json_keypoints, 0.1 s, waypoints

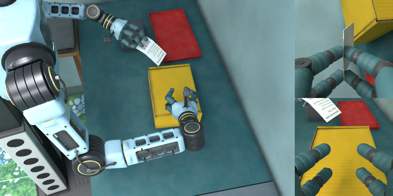R 482 -165 155, 20 90 -37, 98 -22 0, 32, tips 19 -24 131, 19 24 131, -19 24 131, -19 -24 131. L 437 112 164, 66 -69 -31, -18 25 -95, 0, tips 18 4 131, 19 -6 131, -19 -5 131, -19 6 130. Base. Camera 187 -698 1022, 18 53 -83, 95 -33 -1
{"right": {"points": [457.5, -273.4, 200.1, 456.5, -159.1, 155.2, 507.5, -170.6, 155.3], "thumb": [18.9, -24.2, 131.1], "index": [18.6, 24.3, 131.0], "middle": [-18.6, 24.5, 131.1], "ring": [-18.6, -24.2, 131.3]}, "left": {"points": [358.5, 195.1, 200.9, 435.3, 114.7, 154.7, 439.0, 109.7, 173.7], "thumb": [18.4, 4.5, 130.8], "index": [18.6, -6.2, 130.6], "middle": [-18.6, -5.0, 130.6], "ring": [-18.6, 5.8, 130.1]}, "base": [0.0, 0.0, 0.000]}

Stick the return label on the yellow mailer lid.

{"right": {"points": [457.3, -273.6, 200.7, 456.3, -159.6, 155.1, 507.2, -171.0, 155.3], "thumb": [18.9, -24.4, 131.2], "index": [18.6, 24.1, 131.4], "middle": [-18.6, 24.7, 131.0], "ring": [-18.6, -24.3, 131.4]}, "left": {"points": [431.0, 134.7, 204.8, 470.9, 33.4, 153.2, 472.8, 26.7, 171.9], "thumb": [18.4, -11.2, 122.3], "index": [18.6, 17.3, 116.9], "middle": [-18.6, 16.8, 117.7], "ring": [-18.6, -15.1, 118.1]}, "base": [-0.1, -0.1, 0.000]}
